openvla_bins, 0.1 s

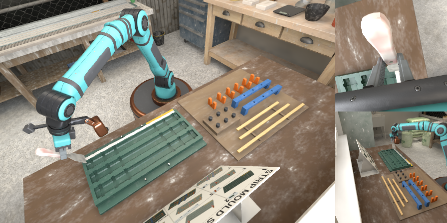R -403 160 664, -25 80 55, -53 -59 61, 25. Base. Camera 695, -9 -67 -74

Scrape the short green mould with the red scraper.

138 123 132 128 128 128 1 128 128 128
